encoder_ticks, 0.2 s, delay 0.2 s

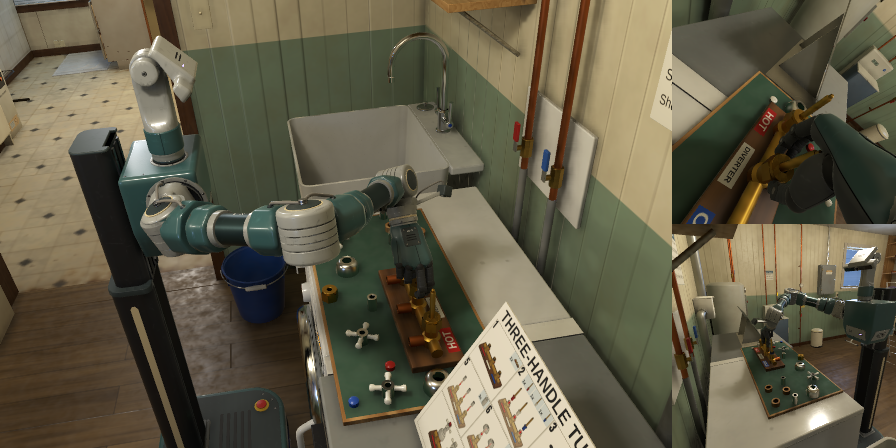R joints 110 40 -115 98 -101 104 -41, 548 -234 105, 0 1 -100, 8 -100 -1, 30, tips 14 23 124, 24 68 125, 6 69 125, -10 43 56, -22 42 51. Torso joints 638. Base. Camera 296 -1163 903, 8 83 -55, 99 -13 -6
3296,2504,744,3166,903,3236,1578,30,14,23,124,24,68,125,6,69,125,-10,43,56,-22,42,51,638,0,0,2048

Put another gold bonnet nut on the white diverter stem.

3282,2391,674,2878,1246,3325,1998,15,16,45,118,23,60,123,6,60,122,-10,43,56,-22,42,51,638,0,0,2048
